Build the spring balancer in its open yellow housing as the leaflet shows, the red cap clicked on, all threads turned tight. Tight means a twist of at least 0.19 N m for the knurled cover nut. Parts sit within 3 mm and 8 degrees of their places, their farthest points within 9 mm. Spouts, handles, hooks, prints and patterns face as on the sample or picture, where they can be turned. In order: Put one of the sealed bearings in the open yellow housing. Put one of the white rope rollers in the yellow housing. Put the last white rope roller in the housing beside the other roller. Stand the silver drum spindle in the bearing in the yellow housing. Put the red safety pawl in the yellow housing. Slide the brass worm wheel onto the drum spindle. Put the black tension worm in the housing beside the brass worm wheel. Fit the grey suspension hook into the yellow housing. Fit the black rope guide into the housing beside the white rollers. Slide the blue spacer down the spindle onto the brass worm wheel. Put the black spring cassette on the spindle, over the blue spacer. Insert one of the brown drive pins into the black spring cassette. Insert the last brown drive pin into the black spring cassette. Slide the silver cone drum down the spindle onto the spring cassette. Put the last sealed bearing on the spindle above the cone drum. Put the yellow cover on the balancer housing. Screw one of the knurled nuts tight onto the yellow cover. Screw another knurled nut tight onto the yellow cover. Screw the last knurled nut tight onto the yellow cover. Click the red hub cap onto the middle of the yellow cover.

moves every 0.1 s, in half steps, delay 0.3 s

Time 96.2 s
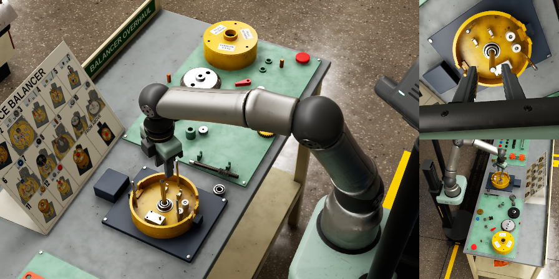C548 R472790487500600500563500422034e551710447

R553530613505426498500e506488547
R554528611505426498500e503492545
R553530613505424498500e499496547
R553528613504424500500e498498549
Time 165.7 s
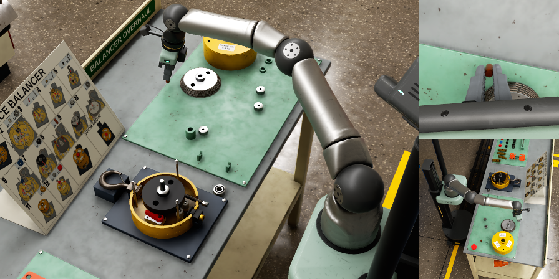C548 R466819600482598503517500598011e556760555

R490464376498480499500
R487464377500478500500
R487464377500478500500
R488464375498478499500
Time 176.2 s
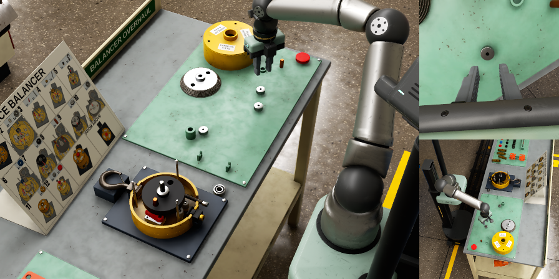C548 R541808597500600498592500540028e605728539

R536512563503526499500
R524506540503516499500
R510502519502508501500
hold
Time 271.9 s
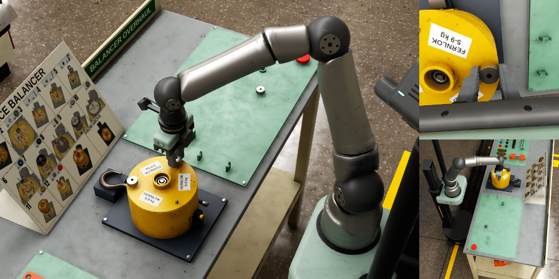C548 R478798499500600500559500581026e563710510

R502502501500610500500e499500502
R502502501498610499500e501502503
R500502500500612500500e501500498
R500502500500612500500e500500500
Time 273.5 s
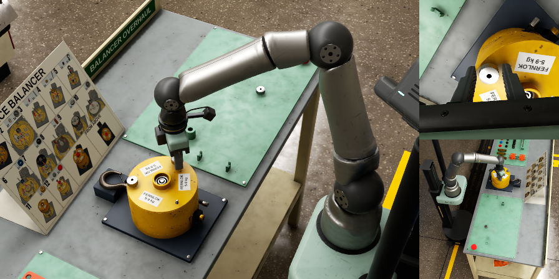C548 R478798498500600500532500405036e563707500

R499500502500388500500
R500500500498390499500e499518543
R500500500498390499500
R500500500500390500500
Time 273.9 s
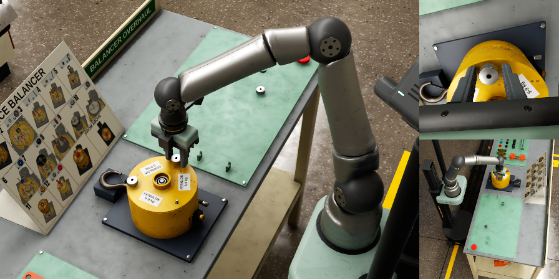C548 R479798499500600500588500453036e563709507

R500500500500388500500
R500500500500388500500
R500500500500390500500
R500502500500390500500
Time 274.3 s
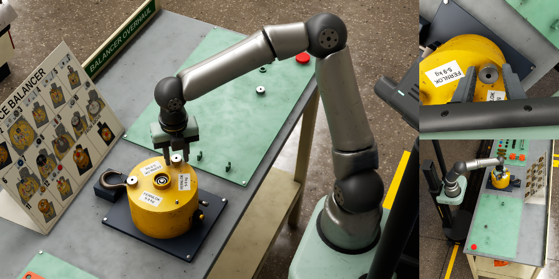C548 R479798499500600500594500535036e563714517

R500502500500390500500
R500500500500390500500e485552553
R500500500500390500500
R498500499500388500500
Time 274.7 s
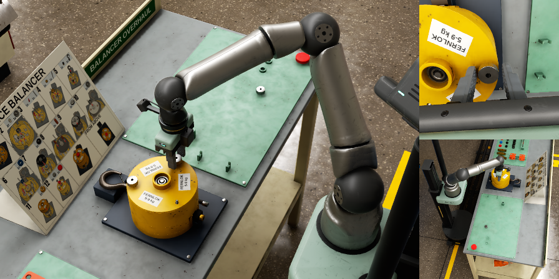C548 R478798499500600500536500593036e562722529

R501500498500388500500e482552538
R500502500501390498500
R500502500500390500500e478554531
R499500497500390500500
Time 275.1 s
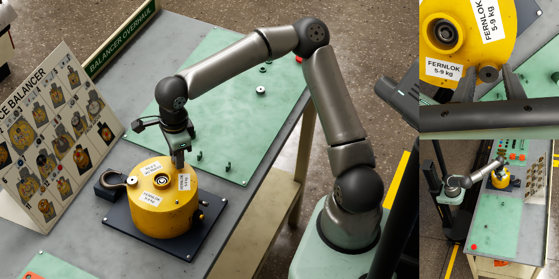C548 R478798498500600500453500588036e559733539

R500500500500388500500e480550523
R500500500500388500500
R500500500500390500500e491522509
R500500500502390501500e497504501
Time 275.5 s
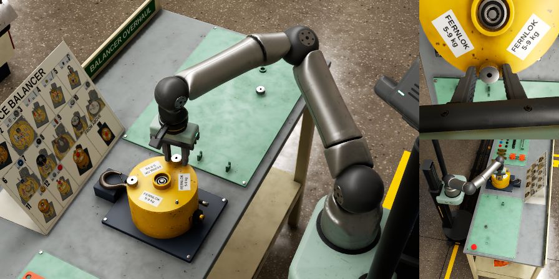C548 R478798498500600500403500524036e555745547

R500500500500388500500e499502502
R500502500500388500500e500498500
R500500500500390500500e502498501
R500500500500390500500e501498498
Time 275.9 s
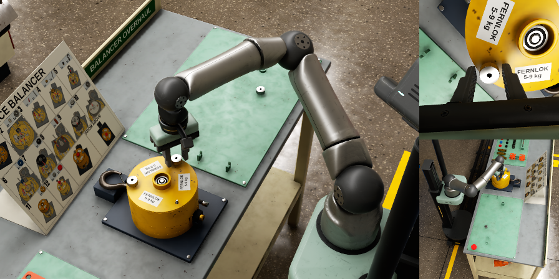C548 R478798498500600500418500443036e553750549

R500500500500396500500
R500500500500436500500
R500500500500478500500
hold
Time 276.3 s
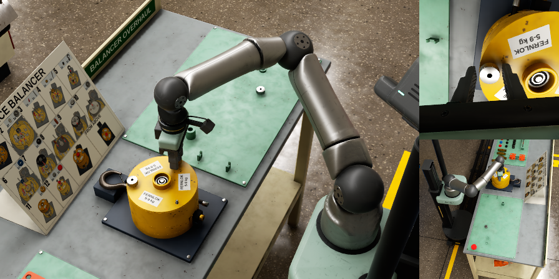C548 R478798499500600500487500401036e553750549

R500500500500500500500
hold
R500500500500504500464
R500500500500524500500
R502500501500548500500
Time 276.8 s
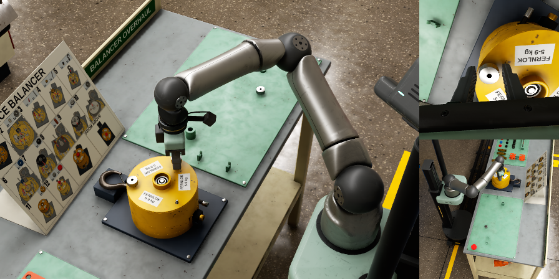C548 R478798498500600500507500400036e552753550

R502500501500576500500e513468489
R502500501500600500500
R502500501500610500500
R502500501500612500500e520450472
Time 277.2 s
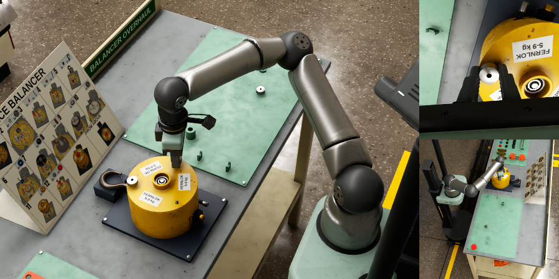C548 R478798498500600500488500401026e553750549

R502500501500612500500
R502500501500612500500
R502500501500612500500
R502500501500612500500e516452458
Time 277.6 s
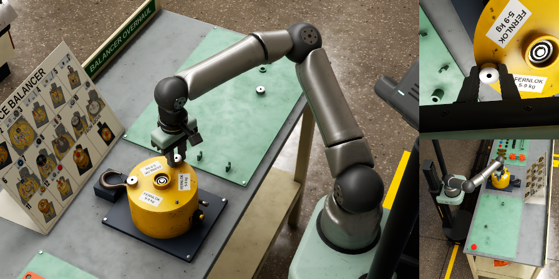C548 R478798498500600500421500439026e557740544

R502500501500612500500
R502500501500614500500
R502500501501614498500
R502500501501612498500
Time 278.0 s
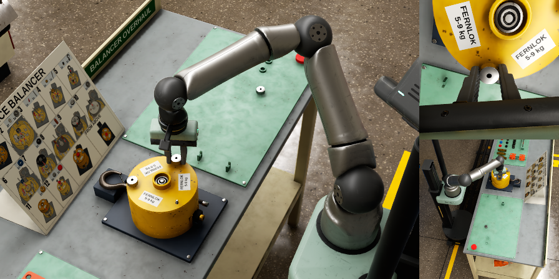C548 R478798498500600500402500518026e560729536

R502500501501612498500
R502500501501612498500
R502500501501612498500
R502500501501610498500
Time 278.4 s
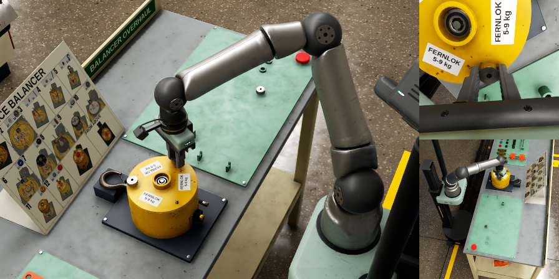C548 R478798498500600500449500586026e563718524

R502500501500610500500
R502500501500612500500
R502500501500612500500
R502500501500610500500e499490477
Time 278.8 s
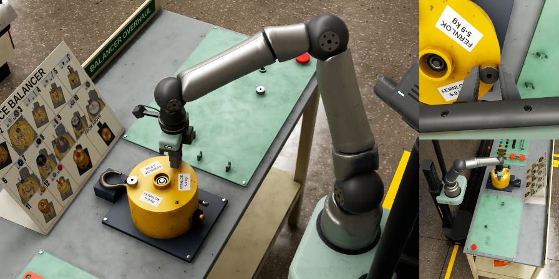C548 R478798498500600500531500595026e563711512

R502500501500610500500e498498495
R502500501500612500500e499500502
R502500501500612500500e499500502
R502500501500612500500e499498497
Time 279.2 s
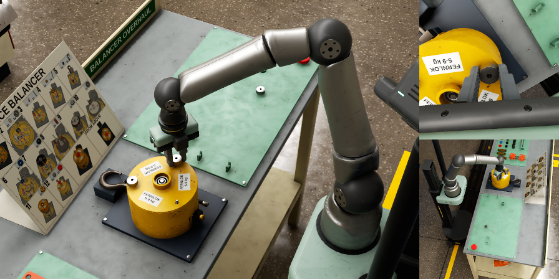C548 R478798498500600500592500540026e563708504

R502500501500610500500e501500498
R502500501500610500500
R502500501500610500500
R502500501500604500500
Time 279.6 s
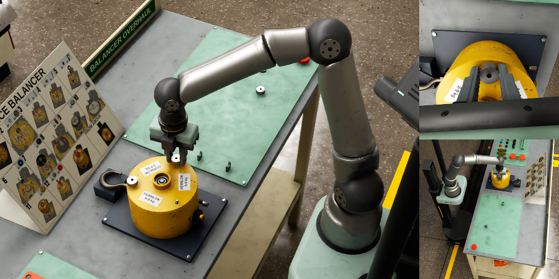C548 R478798498500600500590500457026e563708504

R502500501500564500500
R502500501500522500500
hold
hold
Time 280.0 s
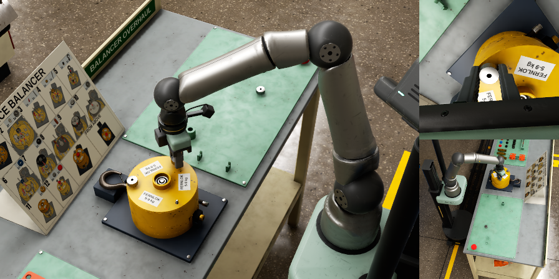C548 R478798498500600500530500405026e563707500

R502500501500476500511
R502500501500448500500
R500500500500420500500e501506519
R498502499500398500500
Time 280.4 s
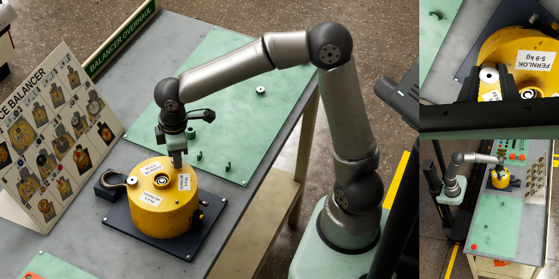C548 R478798498500600500520500402026e563707500

R498500499500390500500
R502500501498390499500
R500500500498390499500e501518544
R500500500500388500500
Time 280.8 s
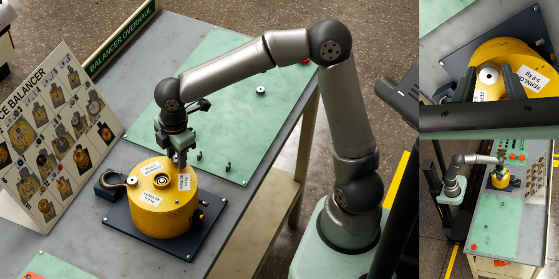C548 R478798498500600500569500428037e563708504

R500500500500388500500
R500500500500390500500
R500500500500390500500
R500500500500390500500
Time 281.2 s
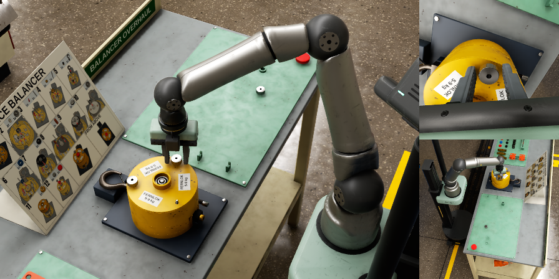C548 R478798498500600500600500504037e563712514

R500502500500390500500
R500502500500390500500
R500500500500388500500e485552553
R500500500501388498500
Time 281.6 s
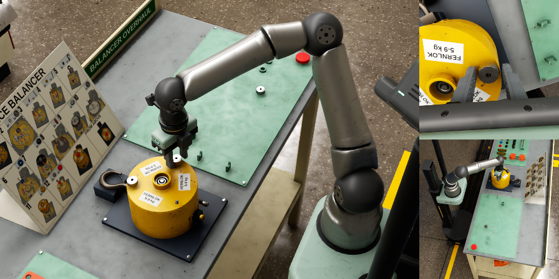C548 R479798499500600500563500578037e562720526

R500500500501390498500
R499500497500390500500e481554540
R500500500500390500500
R499502502500390500500
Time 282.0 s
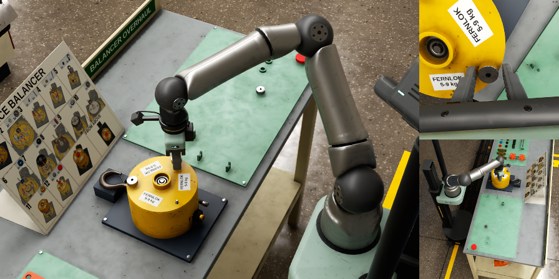C548 R479798499500600500483500599037e560730537

R500500500500388500500e480552528
R500500500500388500500
R500502500500390500500
R501500498501390498500e489522508
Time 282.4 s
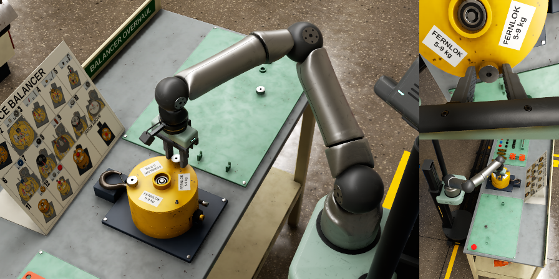C548 R478798499500600500415500553037e556741545

R500500500500390500500e495508502
R501500498500390500500e498506504
R500500500500388500500e500500500
R498500499500388500500e501496498
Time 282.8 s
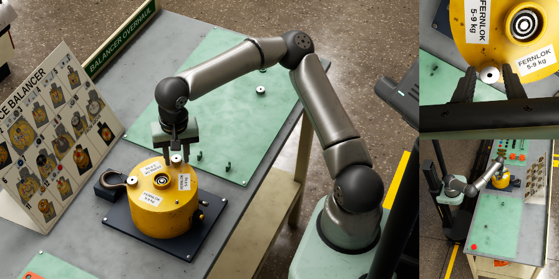C548 R478798499500600500404500471037e553750549

R500500500500388500500e503496499
R500500500500396500500
R500500500500436500500
hold
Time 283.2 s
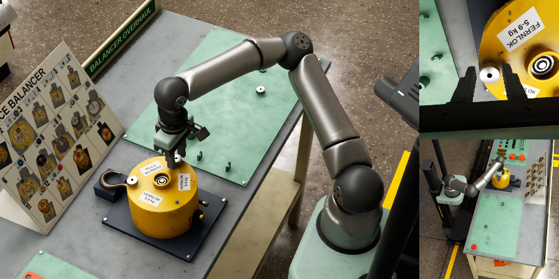C548 R478798499500600500458500409037e553751549

hold
hold
R500500500500524500463
R500500500500550500500
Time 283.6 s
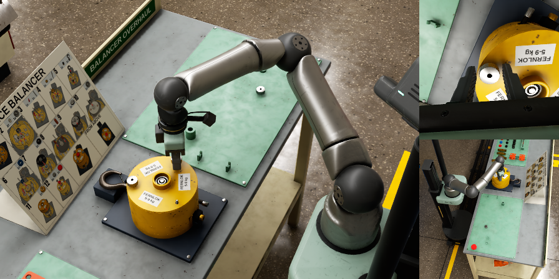C548 R478798499500600500507500400037e552753550

R502500501500578500500e516468488
R502500501500600500500
R502500501500610500500
R502500501500612500500e519450474
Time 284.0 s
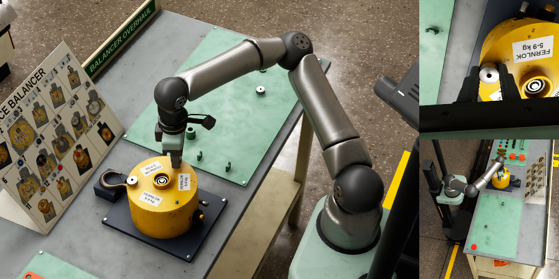C548 R478798498500600500488500401026e553750549

R502500501500610500500
R502500501500610500500
R502500501500612500500
R502500501500612500500e516450458
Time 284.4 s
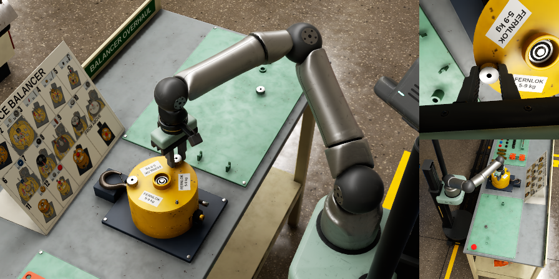C548 R478798498500600500421500439026e557740544

R502500501501612498500
R502500501501612498500
R502500501501612498500
R502500501501612498500
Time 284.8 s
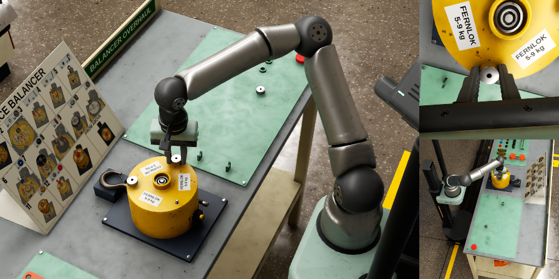C548 R478798498500600500402500519026e560728536

R502500501501612498500
R502500501501612498500
R502500501501610498500
R502500501501610498500
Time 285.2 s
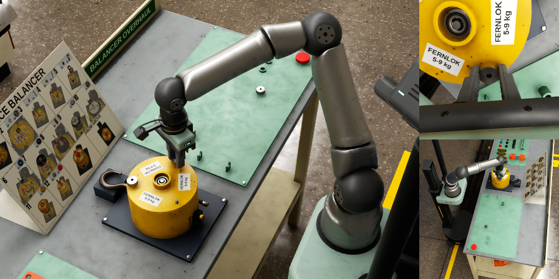C548 R478798498499600500449500586026e563718524

R502500501500612500500
R502500501500612500500
R502500501498612499500
R502500501500610500500e499492477
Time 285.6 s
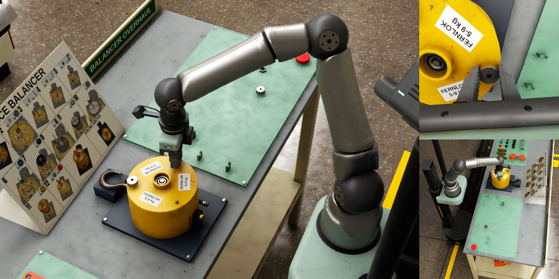C548 R478798498500600500531500595026e563711512

R502500501500610500500e500498496
R502500501500610500500e500500500
R502500501500612500500e500500500
R502500501500612500500e501500498
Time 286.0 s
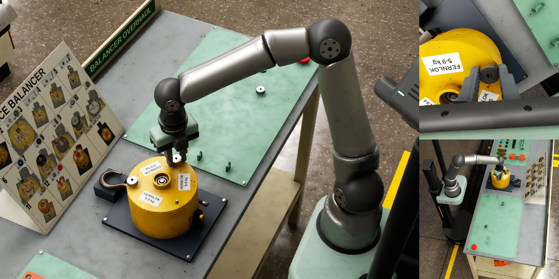C548 R478798498500600500592500539026e563708505

R502500501500610500500e501500498
R502500501500610500500
R502502501500610500500
R502502501500604500500
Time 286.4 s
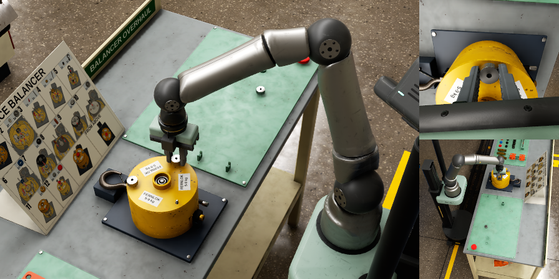C548 R478799498500600500590500457026e563708504

R502500501500566500500
hold
hold
hold
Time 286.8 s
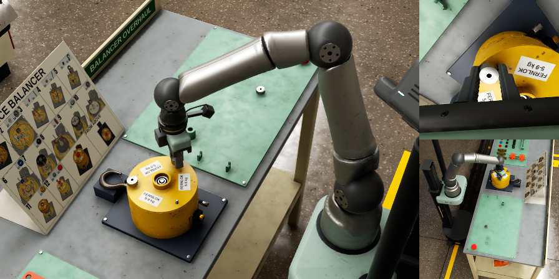C548 R478799498500600500530500404026e562707500

R502500501500476500511
R502500501500448500500
R500502500500422500500e500506521
R498502499500402500500
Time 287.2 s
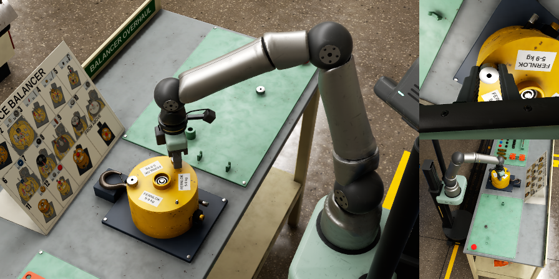C548 R478799498500600500520500402026e562707500

R498500499500392500500
R500500500500390500500
R500500500500392500500e502518542
R500500500498392499500
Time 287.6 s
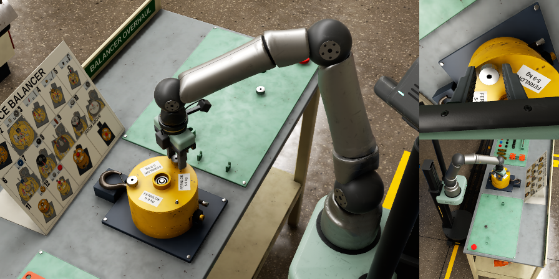C548 R478799498500600500568500427037e563708504

R500500500498392499500
R499500502500392500500
R500500500500392500500
R500500500500392500500
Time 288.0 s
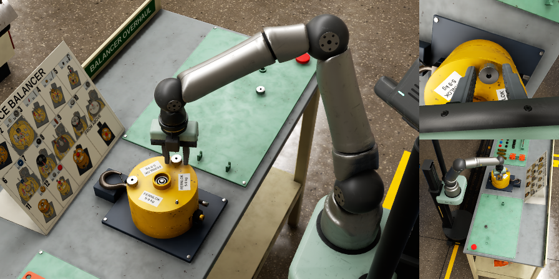C548 R478799498500600500600500502037e563712514

R500500500500392500500
R501502498500392500500
R500502500500390500500
R500500500500392500500
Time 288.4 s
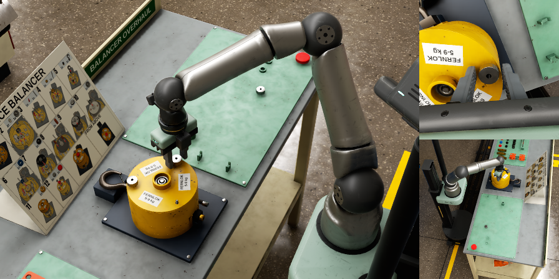C548 R478798499500600500566500575037e562720526

R500500500500392500500e483552543
R500500500500398500500
R500500500500438500500
R501500498501478498500
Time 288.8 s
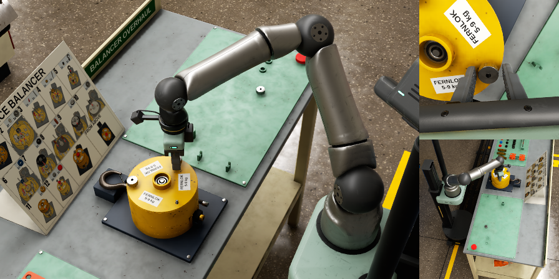C548 R478799499500600500490500599037e560729536

hold
hold
R502500501500526500463
R500500500502550501500e508480486
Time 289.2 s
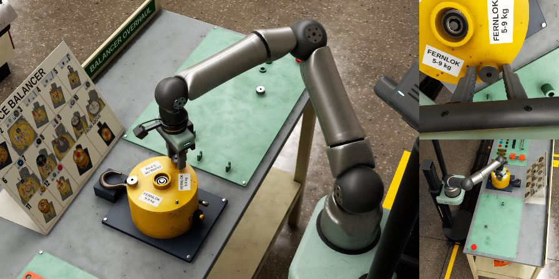C548 R478798498500600500444500583037e558736541

R500500500502570501500
R500500500500578500500
R499500502502552501500
R499500502502520501500
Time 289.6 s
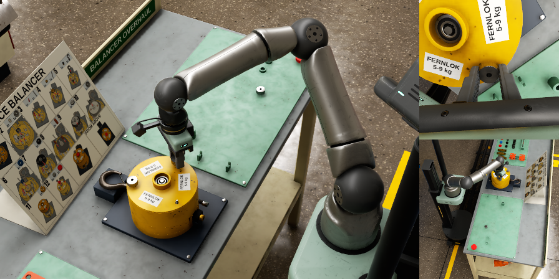C548 R479799499500600500460500592026e559734540

hold
hold
R499500502500522500500
R499500502502546501500
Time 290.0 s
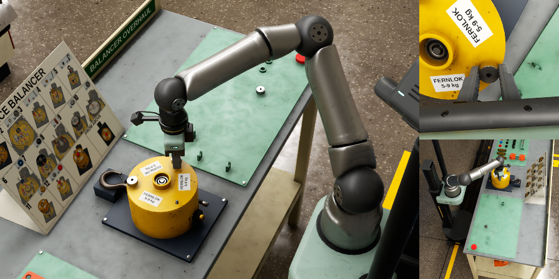C548 R479799498500600500497500600026e560729535

R499500502502558501500e505476478
R499500502500562500500
R499500502502564501500
R499500502502564501500
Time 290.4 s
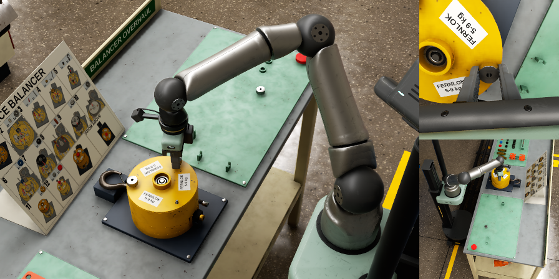C548 R479799498500600500515500599026e561726533

R499500502500564500500
R499500502502564501500
R499500502502564501500
R501500503500564500500
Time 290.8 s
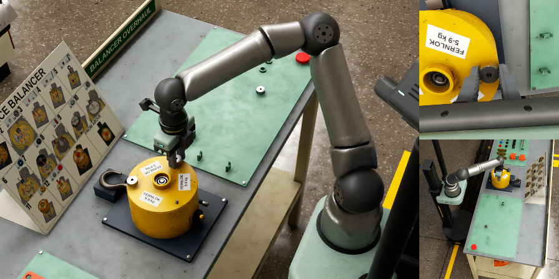C548 R479799498500600500559500581026e562721527

R500500504500564500500
R501500503500564500500
R501500503501566498500
R500500500500484500500
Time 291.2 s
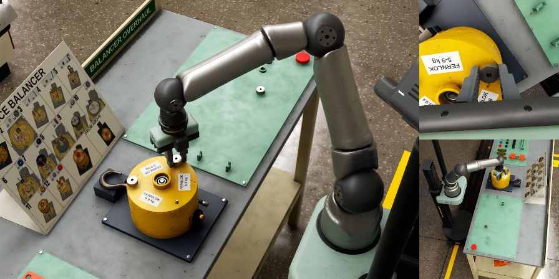C548 R478799498500600500590500544026e563715520

hold
hold
hold
hold
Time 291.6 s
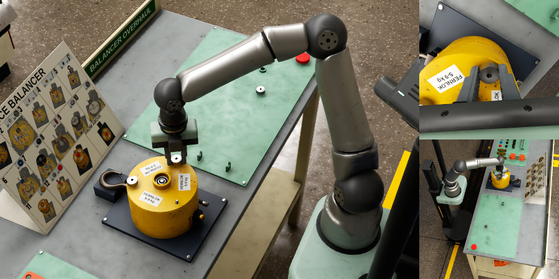C548 R478799498500600500598500521026e563713516

R500500500499522502500
R500500500500544500500
R500500500500556500500
R500500500502554501500
